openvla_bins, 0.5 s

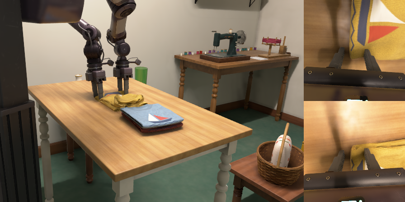R -142 -45 1419, 1 98 18, 59 14 -80, 46. L -251 -25 1342, 7 97 23, 58 15 -80, 46. Base. Camera 1211, 5 -95 -32

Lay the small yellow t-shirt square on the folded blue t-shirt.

129 128 126 125 128 126 88 129 129 126 125 129 125 88 128 128 128
